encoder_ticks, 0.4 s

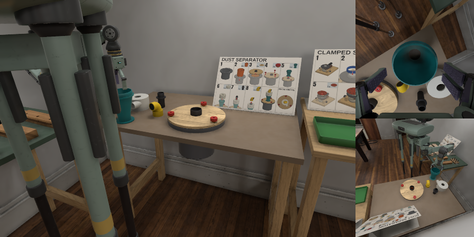R joints -46 100 66 131 66 101 152, 527 -122 180, 0 0 -100, 88 47 0, 119. Torso joints 607. Base. Camera -527 -283 437, 91 -10 -40, -13 -99 -5
1529,3191,2795,3541,2798,3194,3775,119,607,0,0,2048

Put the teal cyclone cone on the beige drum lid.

1526,3175,2818,3550,2819,3185,3777,119,607,0,0,2048
